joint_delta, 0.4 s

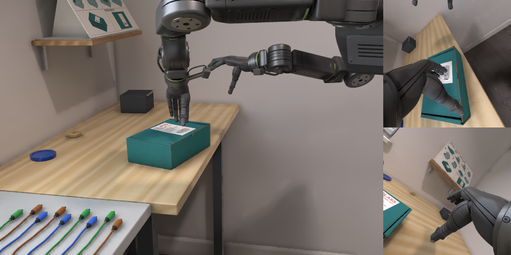R joints 33 32 -58 117 160 63 -114, 556 -56 977, 63 11 -77, 76 11 64, 81, tips 13 -10 103, 18 88 105, 3 90 105, -10 90 102, -23 88 86. L joints 94 42 -119 94 93 -37 -3, 532 154 897, -11 14 -98, -59 79 18, 81, tips 13 11 103, 18 -88 104, 4 -89 105, -11 -90 102, -24 -87 86. Torso joints 756. Base. Camera -226 1079 1221, 60 -75 -28, -79 -61 -3

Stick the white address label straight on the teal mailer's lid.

R500500500500500500500500t500500500i500502500m500500500r500500500l500499501 L465477499471482525506500t500499500i500498500m500501500r500500500l500499499 B500500500
